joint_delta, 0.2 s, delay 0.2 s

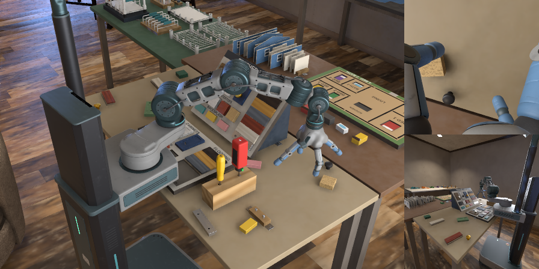R joints -9 62 56 54 1 71 -115, 533 -385 81, -1 1 -100, 47 88 0, 113, tips 0 -65 157, 124 0 138, 0 66 157, -124 0 138. Torso joints 576. Base. Camera -628 -1101 1137, 54 61 -58, 74 -67 -1

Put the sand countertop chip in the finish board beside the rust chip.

R706280610325471589878462t500521500i500500501m500480500r501500500 B500500500
